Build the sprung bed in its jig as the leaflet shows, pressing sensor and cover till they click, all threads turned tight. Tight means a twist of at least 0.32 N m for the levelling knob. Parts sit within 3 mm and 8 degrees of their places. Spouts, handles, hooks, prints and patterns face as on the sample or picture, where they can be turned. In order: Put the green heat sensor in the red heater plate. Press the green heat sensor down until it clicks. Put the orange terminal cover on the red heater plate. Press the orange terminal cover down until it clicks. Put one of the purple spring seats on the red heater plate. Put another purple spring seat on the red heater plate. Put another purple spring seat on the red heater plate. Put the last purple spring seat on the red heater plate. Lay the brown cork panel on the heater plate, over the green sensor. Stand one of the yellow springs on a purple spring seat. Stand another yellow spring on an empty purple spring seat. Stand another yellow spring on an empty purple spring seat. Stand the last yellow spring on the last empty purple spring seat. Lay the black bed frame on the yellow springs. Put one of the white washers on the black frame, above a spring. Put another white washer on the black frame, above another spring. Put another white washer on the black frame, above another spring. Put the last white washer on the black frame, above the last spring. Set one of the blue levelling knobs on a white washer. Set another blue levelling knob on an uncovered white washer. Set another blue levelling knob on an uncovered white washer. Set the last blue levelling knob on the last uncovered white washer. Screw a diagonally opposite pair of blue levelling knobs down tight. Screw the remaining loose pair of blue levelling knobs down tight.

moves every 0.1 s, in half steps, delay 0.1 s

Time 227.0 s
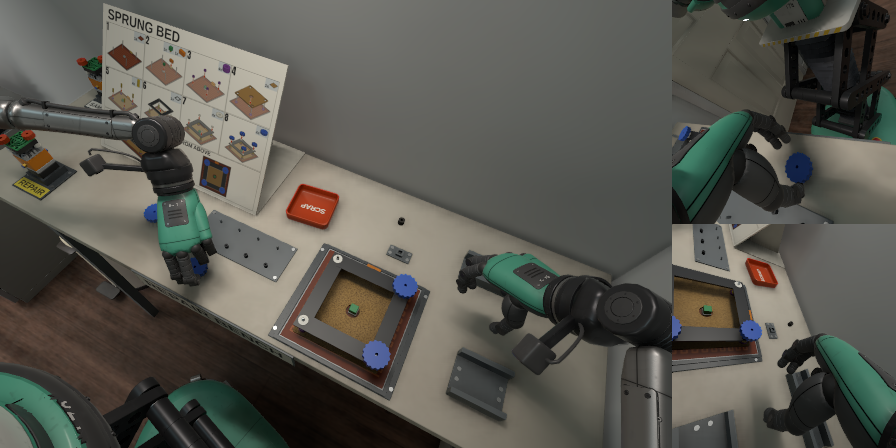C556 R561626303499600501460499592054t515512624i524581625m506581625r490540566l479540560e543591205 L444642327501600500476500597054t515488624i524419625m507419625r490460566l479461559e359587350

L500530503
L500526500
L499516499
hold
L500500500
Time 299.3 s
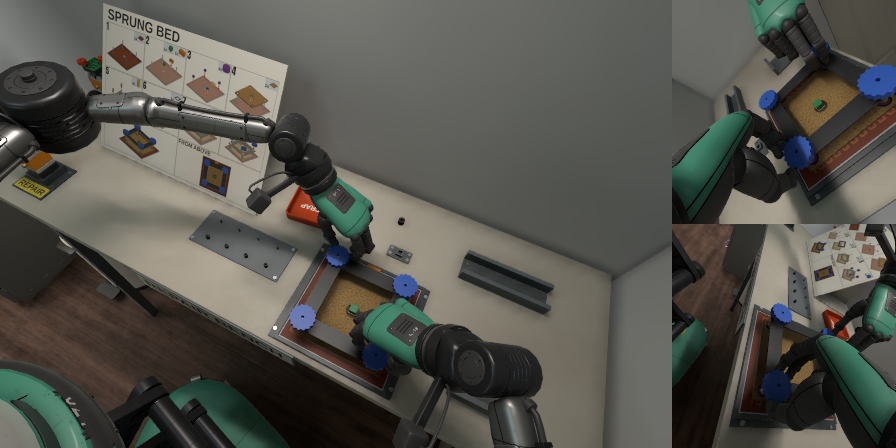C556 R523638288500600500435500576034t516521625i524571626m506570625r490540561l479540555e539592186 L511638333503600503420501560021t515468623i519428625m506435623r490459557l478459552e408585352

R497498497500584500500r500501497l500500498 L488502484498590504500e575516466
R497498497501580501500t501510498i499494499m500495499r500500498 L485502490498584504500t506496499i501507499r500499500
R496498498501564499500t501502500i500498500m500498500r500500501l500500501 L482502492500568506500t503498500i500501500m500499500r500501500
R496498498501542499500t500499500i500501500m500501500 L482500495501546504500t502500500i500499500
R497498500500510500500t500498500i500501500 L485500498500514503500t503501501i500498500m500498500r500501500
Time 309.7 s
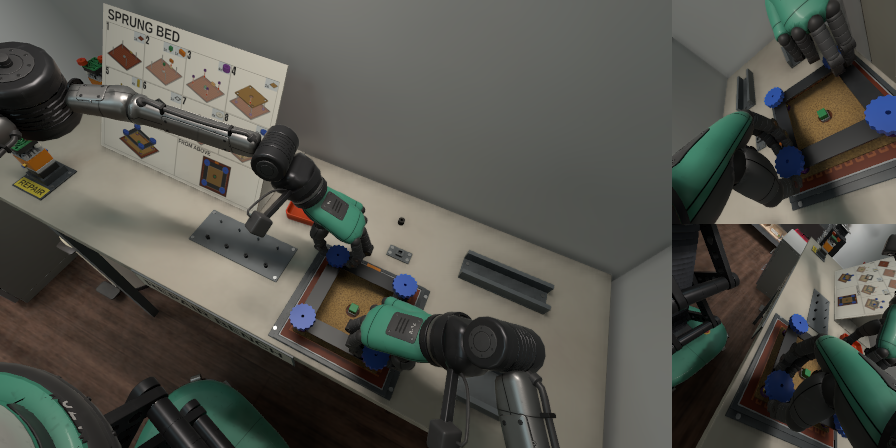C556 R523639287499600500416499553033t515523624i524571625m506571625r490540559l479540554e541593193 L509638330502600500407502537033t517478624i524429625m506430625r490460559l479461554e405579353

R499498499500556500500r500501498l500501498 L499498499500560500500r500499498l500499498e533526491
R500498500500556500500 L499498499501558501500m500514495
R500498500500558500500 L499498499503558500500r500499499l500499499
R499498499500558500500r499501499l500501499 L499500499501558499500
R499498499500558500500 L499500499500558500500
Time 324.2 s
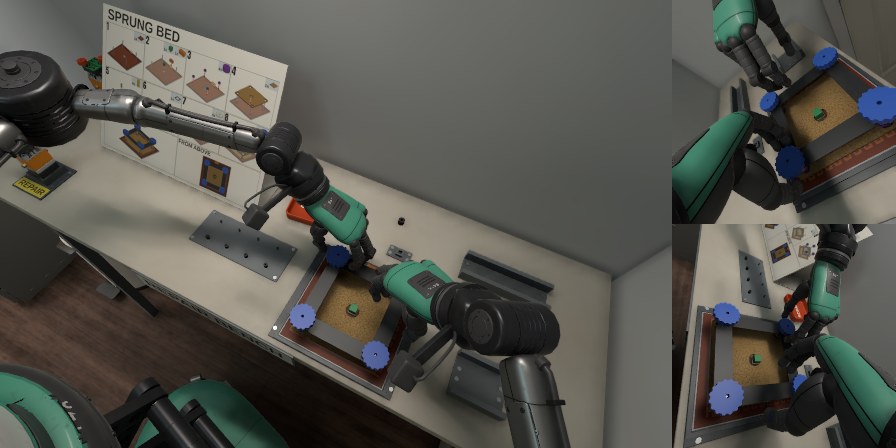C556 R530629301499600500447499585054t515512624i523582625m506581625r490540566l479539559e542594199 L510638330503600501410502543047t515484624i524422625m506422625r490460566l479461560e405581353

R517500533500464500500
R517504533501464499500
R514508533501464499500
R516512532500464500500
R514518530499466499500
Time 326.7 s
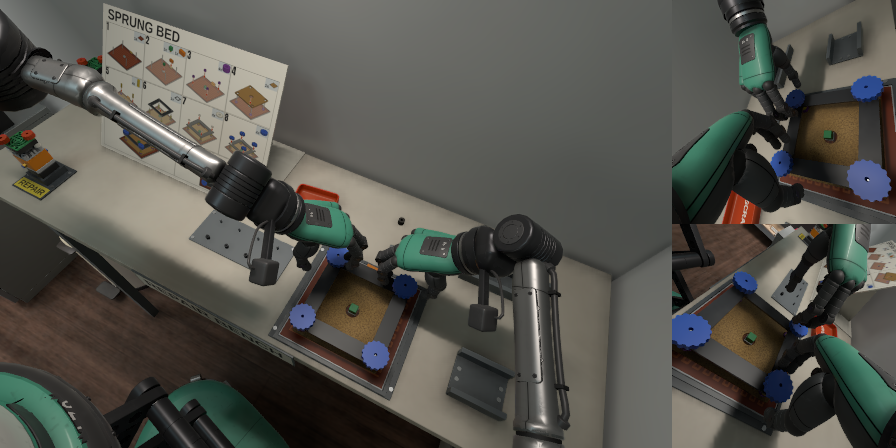C556 R537637315500600500410500545054t515512624i523582625m506581625r490540566l479539559e540597227 L505629320501600501402502479054t515488624i524419625m506418625r490460566l479461560e404564350

L491500478499462501500
L489500480500460500500
L488500478500460500500
L488500478500460500500
L491500478500462500500
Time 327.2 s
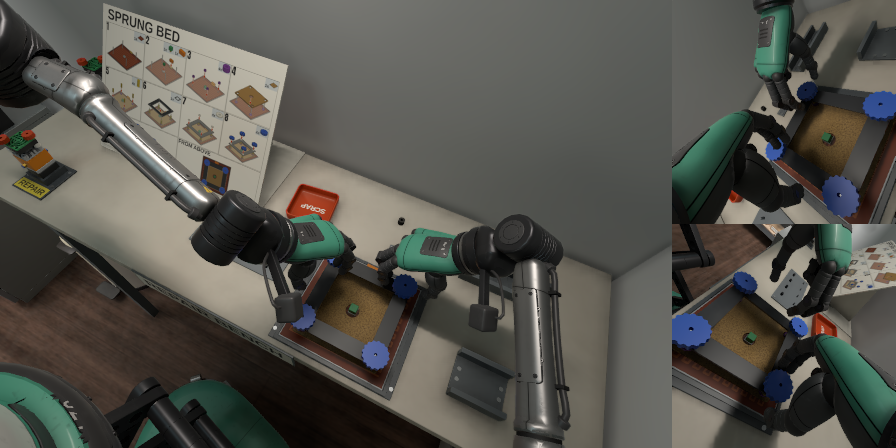C556 R537637315500600500410500545054t515512624i523582625m506581625r490540566l479539559e540598227 L502629314501600501416501445054t515488624i524419625m506418625r490460566l479461560e411560346

L491500478500462500500e538486476
L491500478499460501500
L491502478499460501500
L491504478500462500500
R500500500 L489506480500462500500
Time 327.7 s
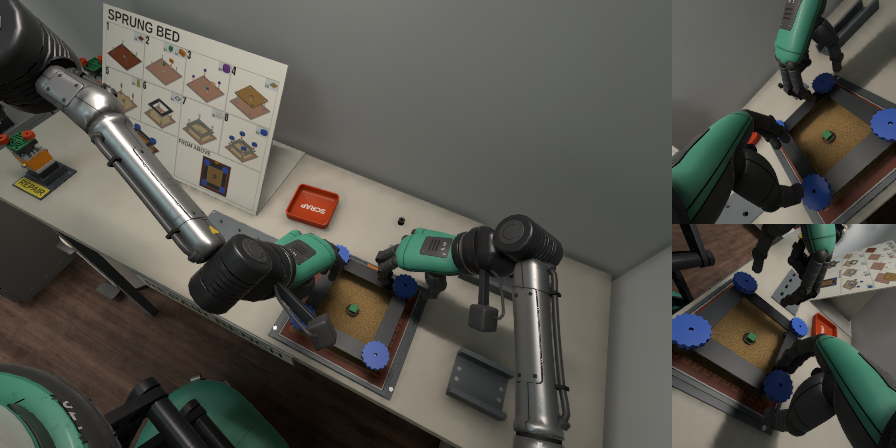C556 R537637315500600500410500545054t515512624i523582625m506581625r490540566l479539559e540598227 L499629309501600500441500419054t515488624i524419625m506418625r490460566l479461560e420558340

L489506480500462500500
L489508480500462500500e536498472
L491512478500462500500
L491516481500462500500
L492522483499470501500
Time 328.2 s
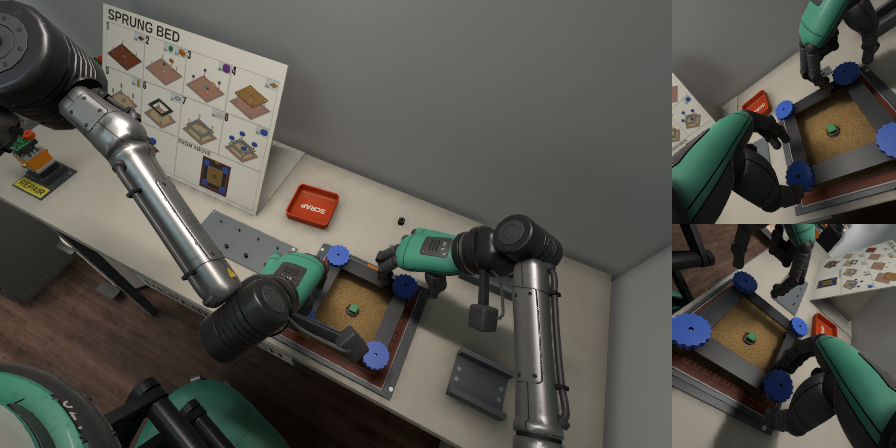C556 R537637315500600500410500545054t515512624i523582625m506581625r490540566l479539559e540598227 L497631303501600500473500404054t515488624i524419625m506418625r490460566l479461560e430558334

L495528488499480501500
L497526494500490500500
hold
hold
hold
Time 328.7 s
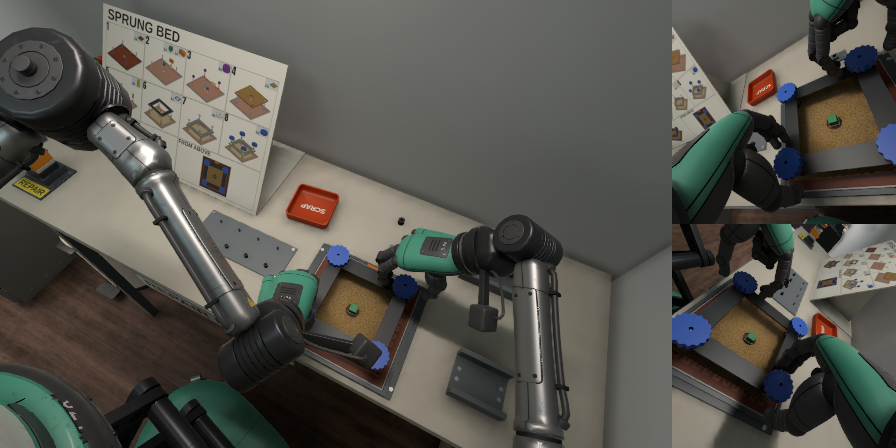C556 R537638315500600500410500545054t515512624i523582625m506581625r490540566l479539559e540598227 L496637301501600500489500401054t515488624i524419625m506418625r490460566l479461560e435562331

Rt500506500i500495500m500495500 Lt500494500i500505500m500505500
R497500500 L500502500
Ri500495500m500495500 Li500505500m500505500
R499500501500502500500t500504500i500495500m500495500 L499500499t500496500i500505500m500505500
R500498500500512500500t500503500i500495500m500495500 L499498499500512500500t500497500i500505500m500505500
R499498499500526500500t500503500i500495500m500495500 L500498500500528500500t500497500i500505500m500505500
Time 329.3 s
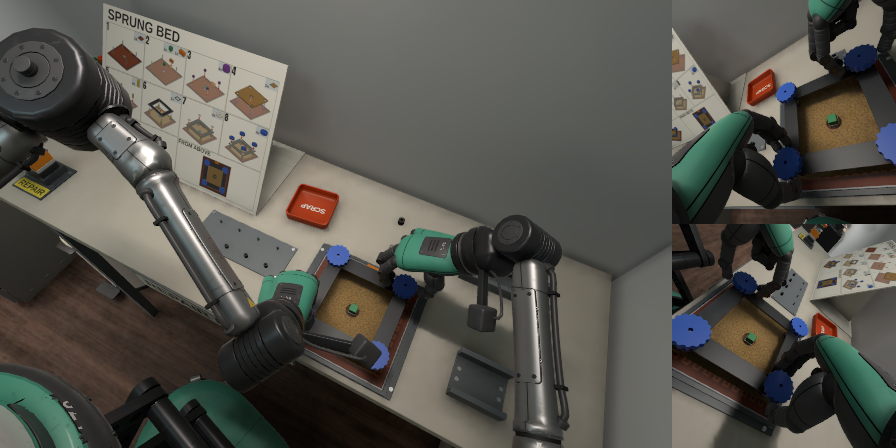C556 R537638316500600501411500545042t515518624i523575625m506575625r490540566l479539559e540598227 L496637300501600500489500401042t515482624i524425625m506425625r490460566l479461560e435562331

R499498499500552500500t500503500i500495500m500495500e510496452 L499500501500552500500t500497500i500505500m500505500
R500500500500574500500t501500500i501500500m500499500 L497500500500572500500t500501500i500505500m501500500
R500500500500584500500t501506500i500498500m500497499r500501499 L499498499500582500500t500496500i500501500m500501500l500500499e442486537
R499500499500584500500t501511498i499496499m500495498r500500497l500500498 L499500499500584500500t500490498i499503499m500504498r500499498l500500498
R499500499500584500500t502515497i499493498m500493497l501500497 L499500499500586500500t500485497i499506498m499507497r500500497l501500497e432496538
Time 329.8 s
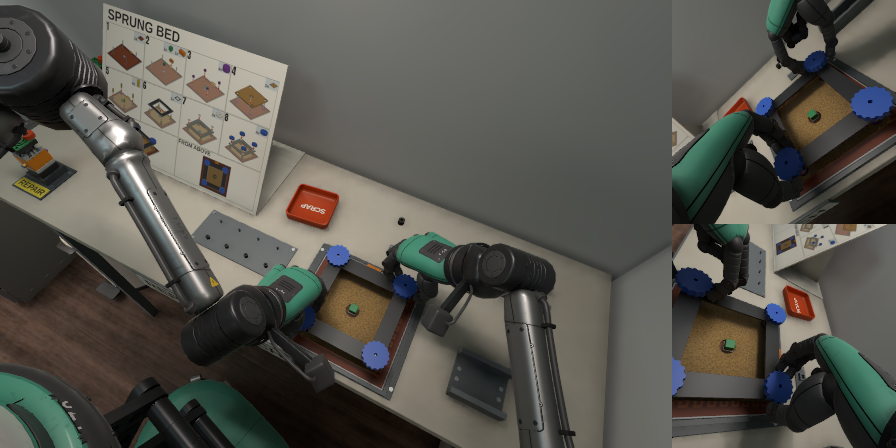C556 R537638316500600500444500583037t515519624i524572626m506571626r490540566l479539559e542597215 L496637301500600500443500418038t516481624i524429626m507428626r490460566l478461560e426559338

R499500499501586501500r500500497 L500498500499586499500m500507498r500500497
R499498499501586501500t502515497i499492499m500492498r500500497l501501497 L499498501499584499500t500486497i499508498m500508498r500500497l501499497
R497498500500584500500r500500497 L499498501500584500500i499507499r500500497e437508529
R499498501500584500500r500500497l500500498e501490513 L500498500499584501500m500507498r500500497l500500498
R499500501500582500500r500500497l500500498 L500498500499582501500t499486497r500500497l500500498
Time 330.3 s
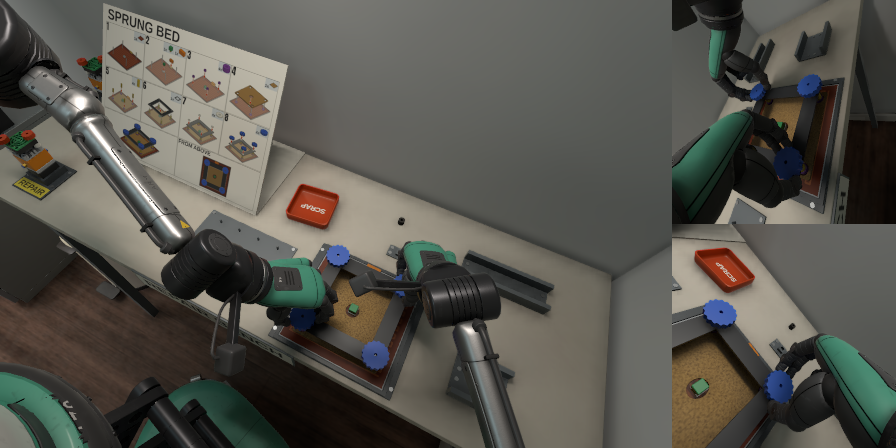C556 R537638315499600500517500599035t514521624i524571626m506571625r490540561l479540555e543594206 L495637301500600500402500482035t516479624i524429625m506429625r490460562l479460555e409560347

R499500501499578499500 L499498501499576499500
R499500501499574499500t503515497r500501498l500501498 L501498501499572499500r500499497l500499498
R499500501499576499500 L501498501499574499500e495574521
R499500501499578499500 L501498501499578499500
R499500501497574500500t502508499i500496499m500495499e490502566 L499498501499574499500t500492499i500504499m500504499
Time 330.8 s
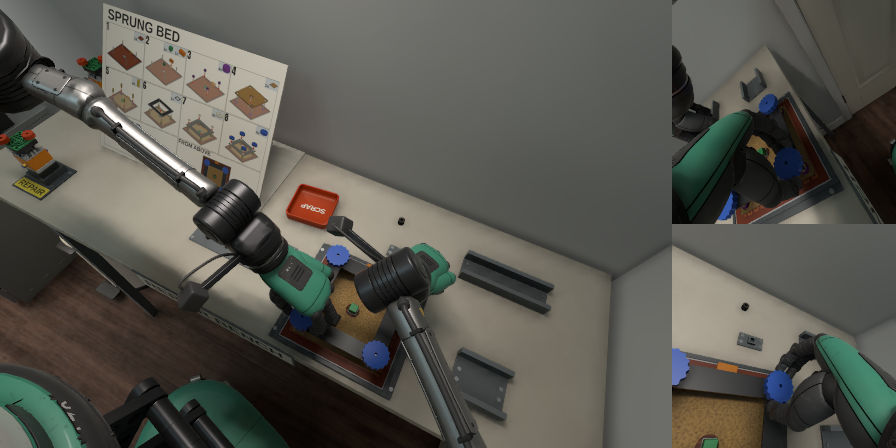C556 R537638315499600501577500564035t514521624i523571626m506570626r490541558l479540552e542595216 L496637301500600500413500550035t515480624i524429625m506429625r490459558l479459553e403568351

R499500501497560500500t500501500i500499500m500499500l500500501 L500498500500560500500t500499500i500501500m500501500r500500501l500500501
R500500500497534500500t500499500i500501500m500501500r500499501 L500498500499534501500t500501500i500499500m500499500
R500500500499502499500t500499500i500502500m500502500 L500500500499502501500t499501500i500499500m500498500
R499500499499470499500t501499500i500503500m500502500 L500500500500470500500t499502500i500498500m500497500
R499500499499442501500t501498500i500503500m500503500 L499498499501442501500t499502500i500497500m500497500
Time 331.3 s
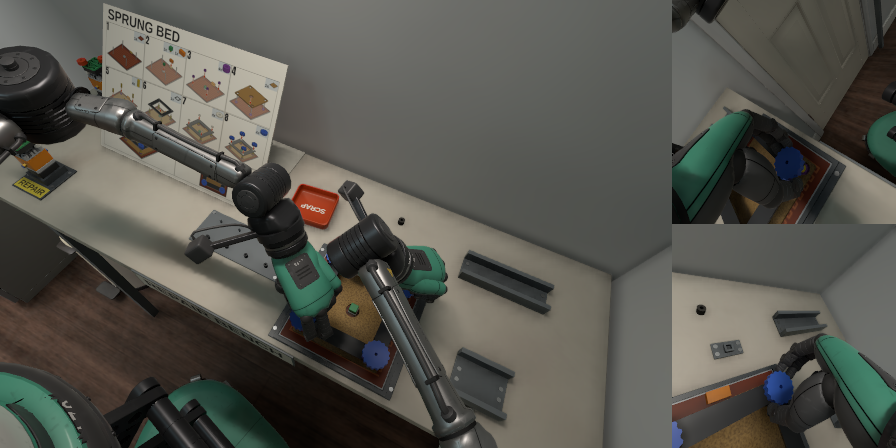C556 R537638316500600501596500529038t513519624i524572626m506572626r490540558l478540553e541595226 L496637301501600499439501579039t516481624i524428626m506428625r490459558l478459553e406579352

R499500499499426501500t501494500i500507500m500507500r500500502l500500502 L499498499501428501500t500505500i500493500m500494500r500500502l500500502e485432492
R500498497500424500500t501496500e508490438 L499498499500426500500t500503500r500502503l500500503
R500498497500426500500i500503500r500501504 L499500499500428500500i500497500r500502503e502454487
R500498500500424500500r500501504l500500502 L499500499500424500500r500501503e509488495
R500502500501418501500 L500500500500416500500l500500502
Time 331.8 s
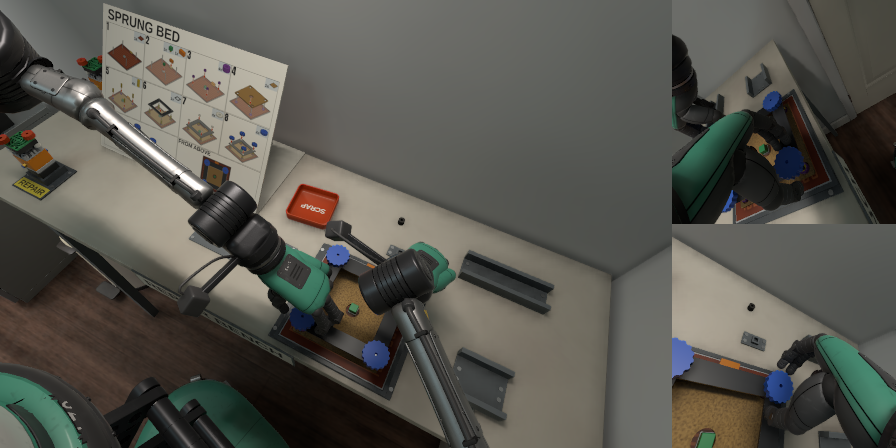C556 R536637315500600500562500578050t515514624i524579626m506579626r491540561l478540555e543594212 L495637301500600500405500532049t515485624i524421626m506421626r491461561l478459556e403565350

R501498501501416501500l500500502 L503496500501414499500r500500502
R501500499501416501500m500500499r499500502l500500502 L501500499501414499500r500499503l501502503
R501498499501416501500 L501500499500414500500e563492474
R501500501501414501500l501499502 L500500500500414500500l500501501
R500498503500414500500r500500501 L500500500501414501500e574494462
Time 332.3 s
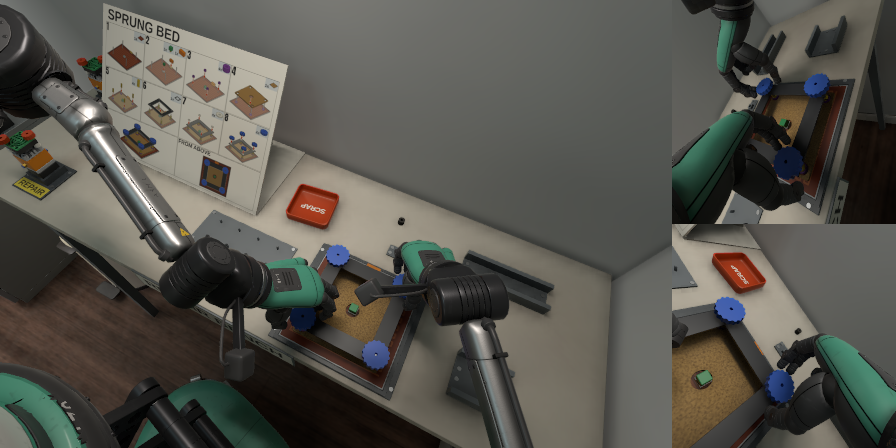C556 R536638315500600500491500600050t515514624i524579626m506579625r490541565l478540558e543594207 L495637301501600499410501457050t516486624i524421626m506421626r491460565l479461559e413564347

R500502500500414500500t500502500i500498500m500498500 L499502499501414501500t499498500i500502500m500502500
R500498500500414500500t500504500m500499500 L500498500501414501500t500496500l501500500e570506457
R500498500501416501500t500502500i500498500 L500498500500416503500t500498500
R499500499500430500500t500505500i500494500m500496500 L499500499500430503500t500495500i500506500m500505500e550508462
R500498500500452500500 L499500499500450503500m500505500
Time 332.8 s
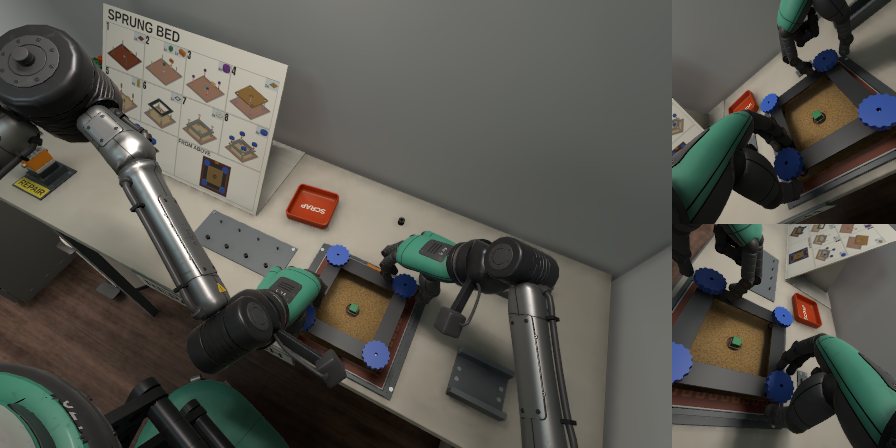C556 R537638315500600500424499565046t515517624i524577626m506578625r490540566l479539559e542597221 L496637301501600500466500406045t515483624i524423626m506423625r491460566l479461559e430565337

R500498500500484500500t500504500i500494499m500496500 L499500499501482501500t500496500i500506500m500505500
R500500500500514500500t500504500i500499499m500496500 L499500499500514500500t500501500i500506500m500505500
R500500500499546499500t500499500m500496500 L499500499500548500500t500498499i500502499m500502499
R500500500499572499500m500496500e513492431 L499500499500572500500t500492499i499504499m500503499r499500499l500500499
R499500499501584499500t501504499i499498500m500499500 L499500499500582500500t500486497i499505498m500505498r500500497l500500497e440488539
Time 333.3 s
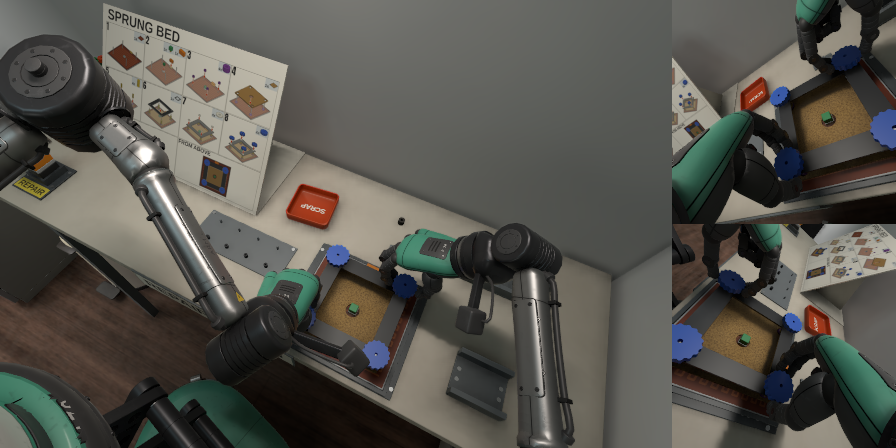C556 R537638316500600500420500560038t515520625i524573625m506573625r490540566l479539559e541597222 L496637301501600500471500404037t515481624i524429626m506428626r491460566l479461559e432565336

R500498497501586499500t501510499i499496500m500498499r500500498l500500499 L499498499500584500500t500485497i499507499m500506498r500500497
R499498499500586500500t501515497i499494499m500495498r500500497l500500497 L499498499500586500500i499508498m500507498r500500497l501500497
R499498499500586500500i500493499m500493498e501490475 L500498500497586500500r500500497l501499498e426502538
R499498501501584501500t501514497i500492499m500492498r500500497l501501498 L499498501497584500500r500500497l501499498
R499498501503586500500r500500497l501501498e500488492 L499498501499584499500i499507499r500500497l500500498
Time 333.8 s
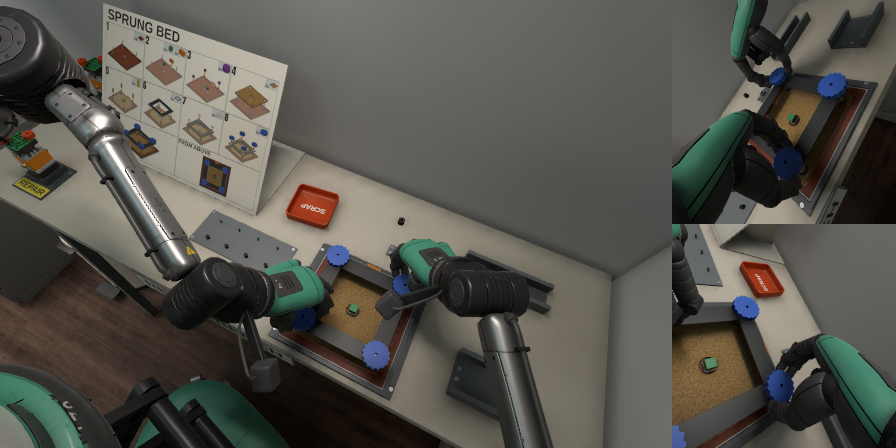C556 R537638315500600499485501599035t514522624i524572625m507572625r490540564l479540557e543594208 L496637300500600500412500452035t515478624i524429625m506428625r490460562l479461555e415564346

R497498500501586499500t502514497l501501498 L500498500500586500500
R500498500500586500500m499493498r500500497l500500498 L500498500500584500500r500499497l500500498
R500500500500582500500 L500498500499580499500
R500498500500578500500t503514497r500501497l500500498 L500498503499576499500
R499498501497576500500e496500561 L501498501499576499500r499499499l500499499e498556513
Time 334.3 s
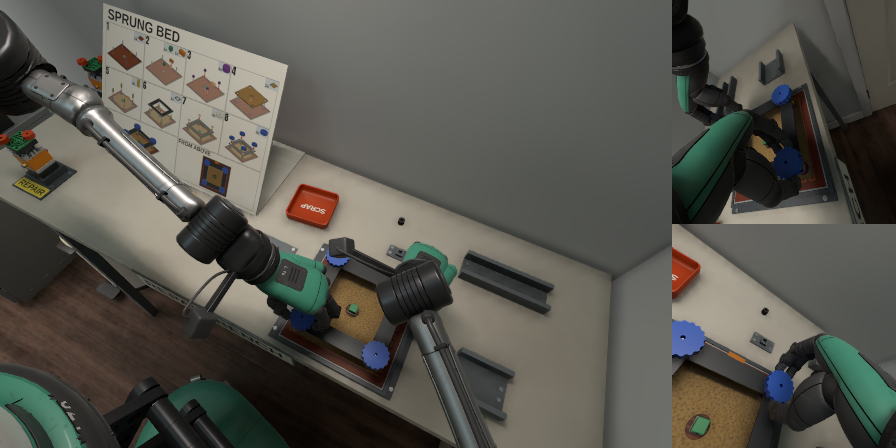C556 R536638315499600501558500582035t514522624i524571625m506571625r490540560l479540554e543593211 L495637300500600500403500526035t515479624i523429625m506428625r491459558l479460552e403567351

R500500503497580500500 L501498501500580500500
R499498501499572499500t501507499i499496499m500497499 L500498500500574500500t499493499i500504499m500503499
R500498500499558499500t500501500i500501500m500501500r500499501l500500501 L500498500499558499500t499500500i500499500m500499500r501501500l500501501
Rt500499500 L500498500500532500500t500501500
R500500500499500501500t500499500i500502500m500502500 L500498500500500500500t500501500i500498500m500498500
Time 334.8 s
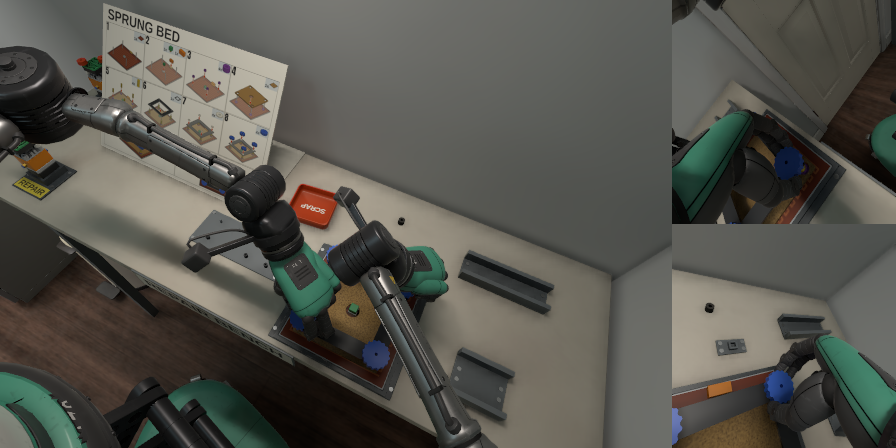C556 R537638315500600501595500531036t514520624i524572625m506572625r490541558l478541552e541595225 L496637301501600500438501578036t516480624i524429625m506428625r490459557l478460552e405580352

R499500499499466501500t501499500i500503500m500502500e508490471 L499500499500466500500t499502500i500498500m500498500
R499500499499438501500t501498500i500503500m500503500 L499500499501436501500t499502500i500497500m500497500
R499500499500422500500t501495500i500506500m500505500r500500502l500500502 L499498499501422501500t499505500i500494500m500495500r500501502l501500502
R500498497500420500500m500505500r500500504l500500503 L499498499500420500500r499499505l500500503
R500500497500420500500l500500503 L499500499500422500500m500497500r499500504e497478497
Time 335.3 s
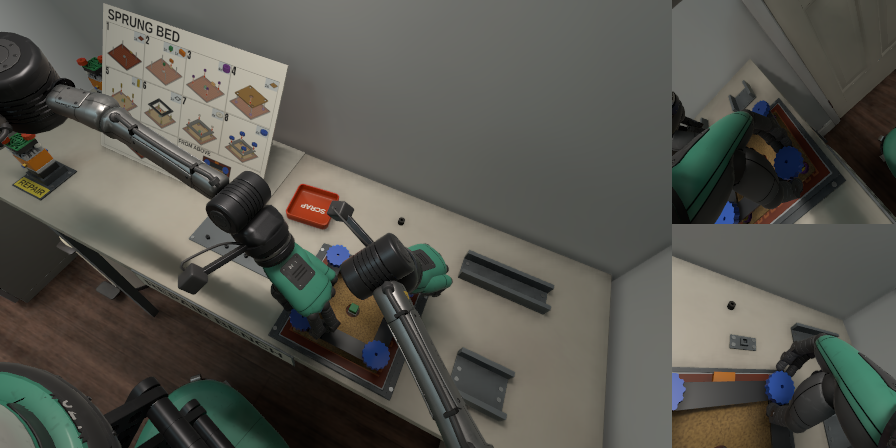C556 R536638316500600500579500561044t514517624i524576626m506576625r490540559l478541554e543593217 L495637301500600500415500552044t516483624i524424626m506424625r491460557l479460553e402574353

R500500500500418500500 L499500499500418500500r500501503
R500500500501416501500r500500502l500500502 L501498499500414500500r500500502l500500502
R501500499501414501500r500500502 L503498500501414499500r500500502
R501500499501414501500r500500502 L503500500501414499500r500500502e559490478
R501500501501414501500r500500502 L500500500500414500500r500500502l501500502
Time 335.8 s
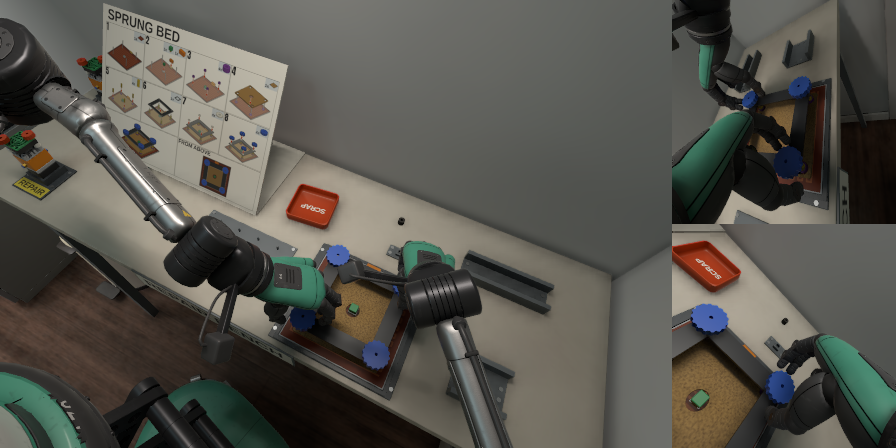C556 R536638315500600500516500599050t515514624i524580625m506579625r490540564l478540558e543593206 L495637301500600500402500481050t515486624i524421626m506421625r490460563l478460557e407570350

R501498501500414500500l501499502 L500500500501414501500r500500502
R500500500500414500500 L500500500501414501500e575500463
R500500500500416500500t500501500i500499500 L500500500501414501500t500498500i500501500m500501500l500500501
R500500500500416500500t501506500i499497500m500497500r500500499l500500499e495506565 L500500500500414503500t500494500i500503500m500503500r500499500e568508456
R500496500501420501500t500504500i500496500m500496500r499500500l500499500 L499500499500420503500t500496500i500504500m500504500r500500501
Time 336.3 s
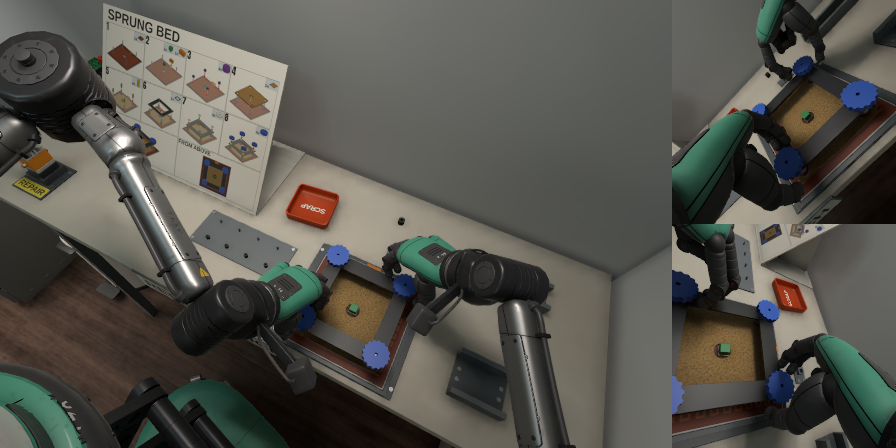C556 R536638315500600500442500581050t515514624i524579625m506579625r490540566l479539560e542596214 L496637301501600500444500417050t515486624i524421626m506421625r490460565l479461559e425570342

R500498500500436500500t500505500i500495500m500495500r500500501 L499500499501438501500t500495500i500505500m500505500
R497500500500458500500t500504500i500495500m500495500r500500501l500500501 L499500499501458501500t500496500i500506500m500505500
R499500501500480500500t500504500i500495500m500495500 Lt500496500i500506500m500505500
Rt500499500i500495500m500495500 L499500499500494500500t500501500i500506500m500505500
Rt500500499i500499500m500499500 Lt501498500i500502500m500501500
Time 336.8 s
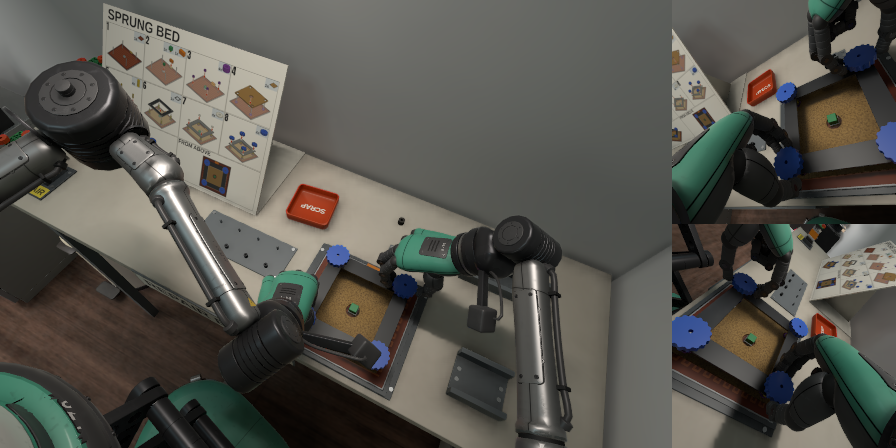C556 R536638315499600501410499544038t515520625i524573626m506573625r490540566l478539560e540596227 L496637301501600500489500401037t515480625i524428626m506427625r490460566l479461559e435573335

Rt500506499i500498499m500498499r500500499l501500499 L499500499t501492499i499504499m500503499r500499498l500500499
Rt500513498i499496499m500496499r500500497l501500497 Lt501485497i499506498m500505498r500500497l500500497
R501498499500506500500t501516497i499493498m500494498 L499500499499506501500t501485497i499507498m500506498l501500497
R499498499500516500500r500500497l501500497 L500498500500516500500t501484497i499509498m500507498r500500497
R499500499499534499500i499492499m500492498r500500497l501500497 L500498500500534500500t501485497r500500497l501499498
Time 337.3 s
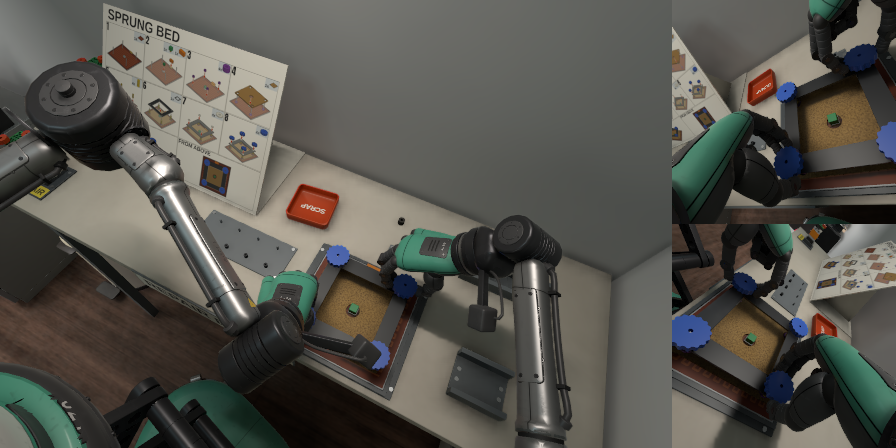C556 R537638315499600500411499546035t515522624i524572625m506572625r490540564l479539558e541596227 L495637301500600500488500401035t515478624i524428625m506429625r491460564l479460557e435573335

R500498500499558499500r500500497e512492445 L500498500500558500500m500507498l500500498e461480525
R500498500500576500500m500493498r500500497l500500498 L500498500500576500500r500500497l500500498
R499500499500584500500r500500497l500500498 L499498499500584500500l500500498
R500500500500586500500 L500498500499586499500r499500497l500499498e428496543
R500498500501586499500r500501498l500501498 L499498501499586499500
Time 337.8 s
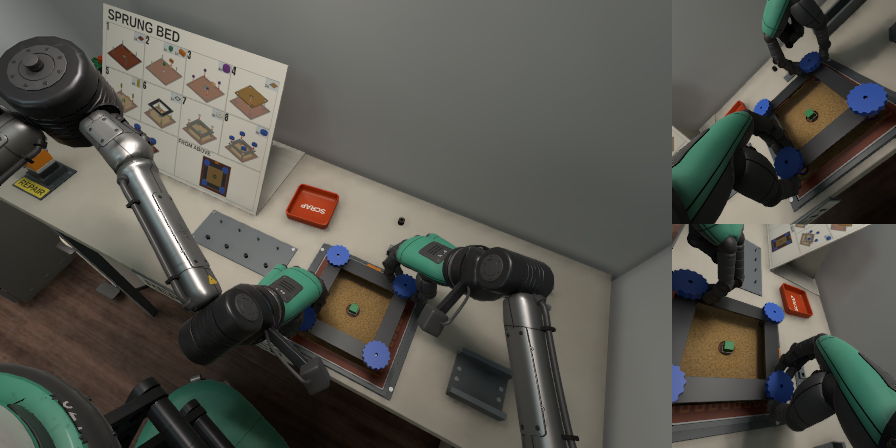C556 R536638315500600500447500585035t515522624i524571626m506572625r490540560l479539554e543595213 L495637301500600500439500421035t515478624i524428625m506429625r491460560l479460554e424570342

R499500499501586499500 L499498501500584500500e425498534
R499500499500586500500 L500500500500584500500r500499499l500499498
R500500500500586500500r499501499l500501499 L499500499499584499500
R500500500500586500500 L499500499497584500500
R500500500500584500500 L500498500499584501500r500498499
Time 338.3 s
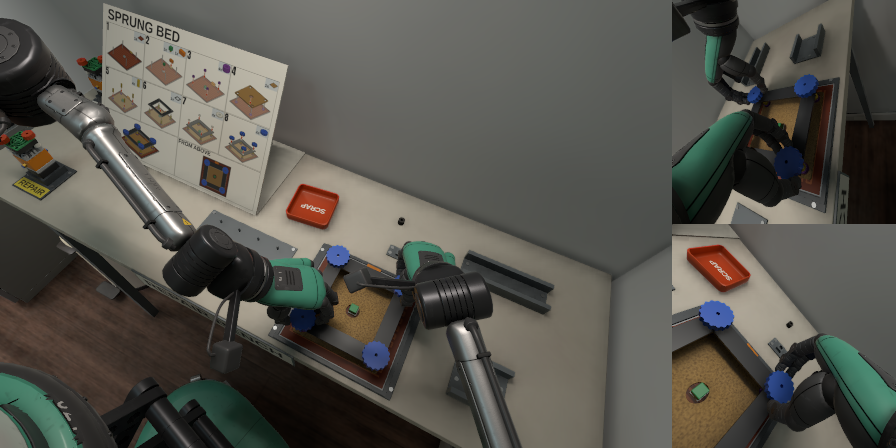C556 R536638315500600500522500597035t515522624i524571626m506572625r490541558l479541552e543591206 L495637301500600500401500487035t515478624i524428625m506429625r490460557l478459551e407570351

R500500500500582500500r500501499l500501499 L500500500500582500500
R500500500500580500500 L500498500499578499500
R500500500499580501500e498500565 L500498500497578500500
R500500500499578501500t501511499i499494499m500495499r500501500 L499500501497578500500t501489498i499507499m500505499
R500500500497566500500t500504500i500498500m500498500 L500498500499566499500t500496500i500502500m500502500
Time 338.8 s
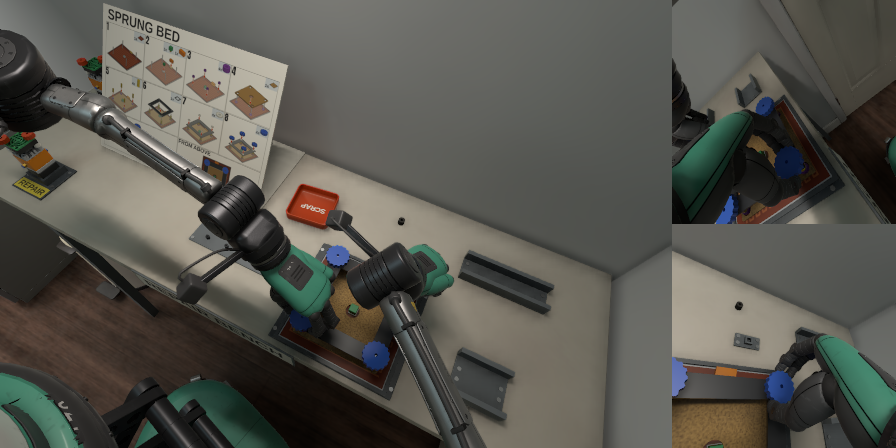C556 R536638315499600501582500557035t515522624i524571626m506572625r490542556l478542551e542592218 L495637301500600500418500557035t515478624i524428625m506429625r490458556l478458551e402576353

R500498500497546500500t500499500i500501500m500501500r500499500 L500498500500548500500t500501500i500499500m500499500e523522495
R499500499497514500500i500502500r500499500 L499500499500516500500t499501500i500499500m500499500
R499500499500484500500t501499500i500503500m500502500 L499500499500482500500t499502500i500498500m500498500
R499500499500450500500t501498500i500503500m500503500 L500500500501450501500t500502500i500498500m500497500
R500500500500428500500t501495500i500507500m500506500r500500502l500499501e511492438 L500498500501428501500t500505500i500495500m500494500r500501502l500501501
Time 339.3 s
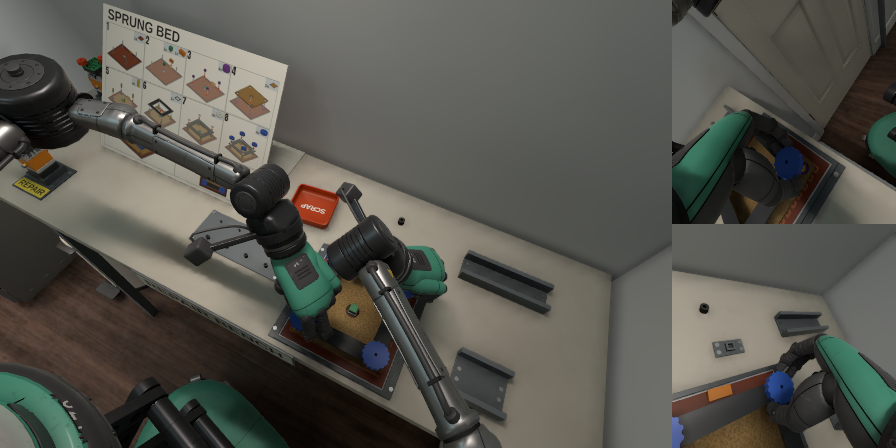C556 R536638315500600501595500532039t514519624i524573626m506573625r490541556l478542551e541593225 L495637301501600499436501577039t515481625i524426626m506427626r490458556l478458551e405581353

R501500499500420500500t500495500r500499504l500498504 L499498499501420499500t500505500i500495500r500503503
R500498497500420500500t500497500l501497504 L497498497501420499500i499496500r500501506l500501504e495460494
R499498499500418500500r500499506l501499505 L500500497500420500500r500501504l500501503
R500500500500416500500 L501500499500416500500r500500503l501501506
R501500501501416501500r500500504l500500503 L500500500500414500500r500500502l501501504
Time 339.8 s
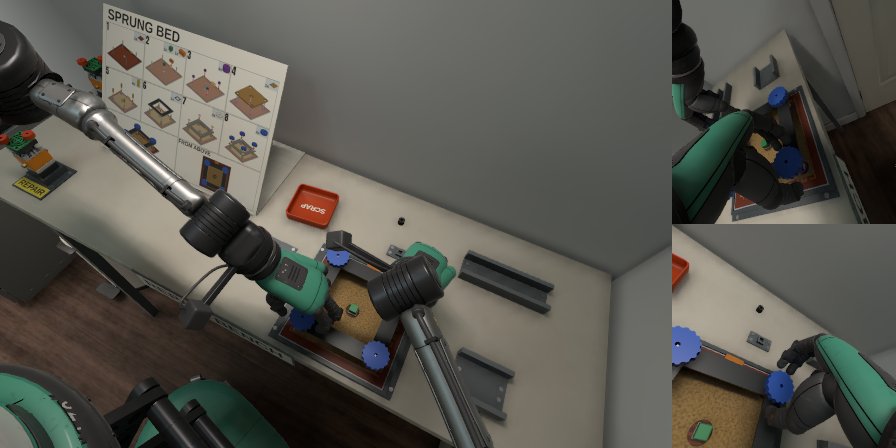C556 R536638315500600500552500586050t515515624i524580626m506579625r490540561l479539555e543592210 L495637301500600500402500519050t515486625i524421626m506421626r490460561l478460554e403571352

R500498500501414501500 L500498500500414500500r500500502l500500503
R500498500501414501500r500500502l500500502 L501498499500414500500r500500502l500500502
R503498500501414501500 L503498500501414499500r500500502
R501498501501414501500 L501500501501414501500r500500502e575496463
R500498500501414501500t500502500i500498500m500498500 L500500500501414501500t500498500i500502500m500502500
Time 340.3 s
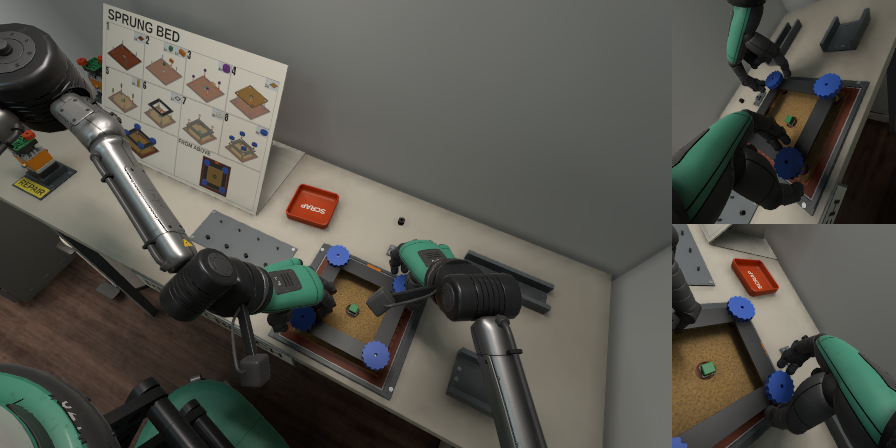C556 R536638315500600500477500597050t515514624i524580626m506579625r490540566l478539559e543593208 L495637301501600499417501445050t515486625i523420626m506421626r490460565l478461559e416570347

R499498501500416500500t500504500 L499500499501414501500t500496499m500503499
R500502500500416500500t500501500m500499500 L499502499500416503500t500499500m500502500e567516457
R500500500500428500500t500505500i500494500m500495500e492500562 L499500499500428503500t500495500i500506500m500505500
R500498500500448500500m500495500 L499500499501448501500m500505500e537498469
R500496500500480500500t500504500i500494500m500495500 L499500499500480500500t500495500i500506500m500505500e515478481
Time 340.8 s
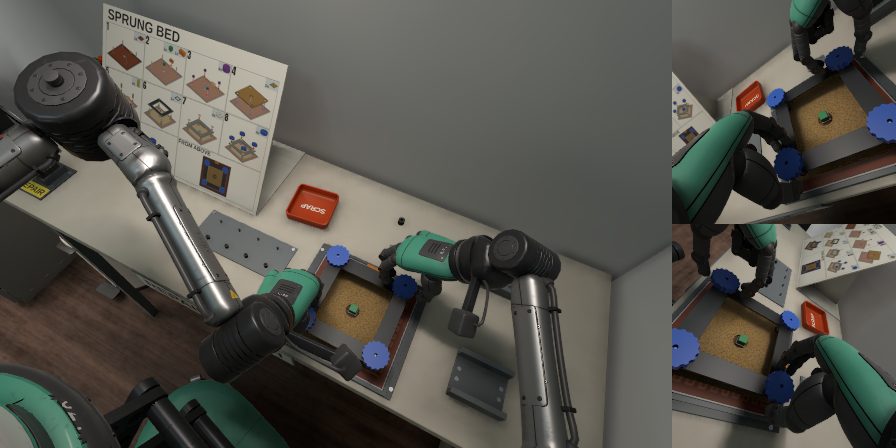C556 R536638315499600500417499556044t515517624i524577626m506577625r490540566l478540559e542596223 L495637301501600500476500403044t515483625i523423626m506424626r490460566l478461559e433572337

R497500500500512500500t500504500i500493500m500495500 L497498500500512500500t500495500i500507500m500505500
R499500499499544499500t500499500i499498500m500495500 L497500500499544501500t500501500i500507500m500501500
R500500500499570499500t501503499i499498499m500499499 L500500500499570501500t500496499i500503499m500502499
R500500500500582500500t502509498i499496498m500497498r500501498l501500499 L499500499500582500500t500490498i499505498m500504498r500499498l501500498
R500500497501586499500t502515497i499493498m500495498r500500497l501500497e507484434 L497500497500586500500t500483497i499506498m500506498r500500497
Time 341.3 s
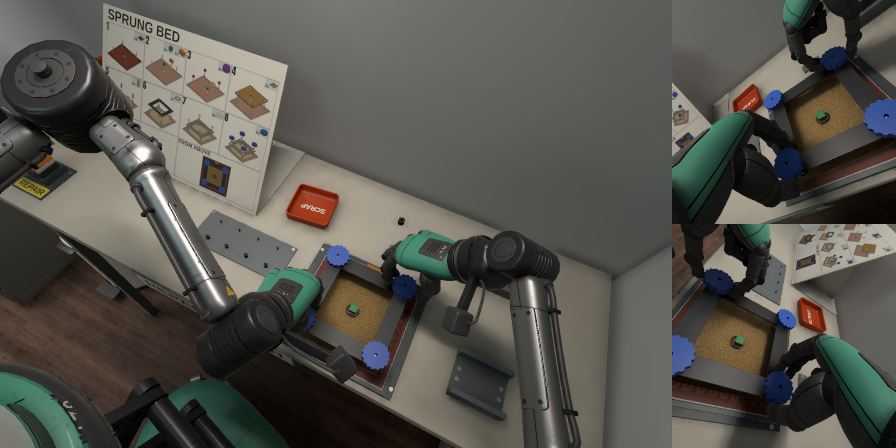C556 R536638316500600500429500570038t515519625i524571626m506571626r490540566l478540559e542595219 L496637301500600499459500409037t516481625i524430626m506429626r490460566l478461559e429568339

R499498499501586499500t502516497i499492498m500494498r500500497 L499498499500586500500i499507498m500506498l501500497
R499498499500586500500r500500497l500500498 L499498501500586500500i499509498m500507498r500500497
R500498500500586500500r500500497l500500498 L499498501499586499500r500500497l500500498e427506533
R499498501500586500500r500500497l500500498 L499498501499588499500r500500497l500500498
R497498500501586499500i499492499r500500497l501501498 L497498500499588499500t499485497r500500497l500500498
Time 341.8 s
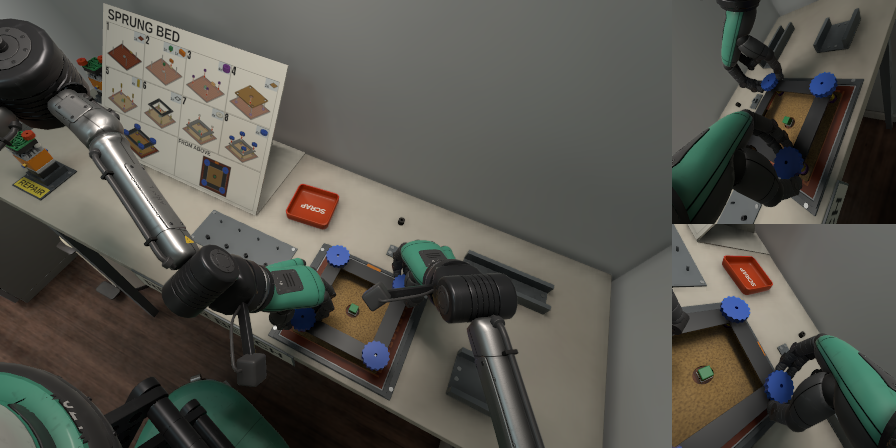C556 R536638315500600500499500600035t515521624i524571625m506571625r490540562l479540556e543591206 L495637301500600500407500463035t516479625i524429625m506429625r490460562l479461556e412569349

R499498501501586499500 L499498501499586499500
R499498501500582500500r500501497l500501498e500496538 L500498500499584499500r500499497l500499498e473506509
R500498500500580500500 L500498500499580499500
R500498500500580500500 L499498501499580499500
R499500501500580500500r499501499l500501498 L501498501499580499500r499499499l500499499
